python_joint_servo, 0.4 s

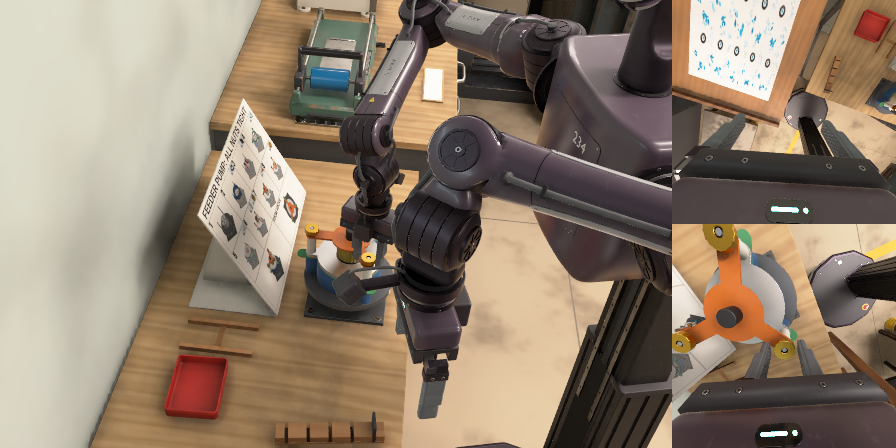R joints 72 63 -103 117 -67 -20 87, 351 -248 184, 0 0 -100, -81 59 0, 38. L joints 161 49 -142 113 -84 40 135, 415 298 541, 0 0 -100, 0 -100 0, 110. Torso joints 925. Base. Camera 611 836 1245, -13 -74 -66, -99 14 4
right.servo_j([1.255, 1.094, -1.791, 2.043, -1.171, -0.353, 1.521])
right.gripper.move(0.038)
left.servo_j([2.810, 0.848, -2.482, 1.965, -1.470, 0.701, 2.362])
left.gripper.move(0.110)
torso.move(0.925)
base.move(0.000, 0.000, 0.000)

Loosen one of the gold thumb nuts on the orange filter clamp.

right.servo_j([1.203, 1.096, -1.725, 2.043, -1.200, -0.368, 2.337])
left.servo_j([2.812, 0.847, -2.482, 1.963, -1.471, 0.703, 2.361])
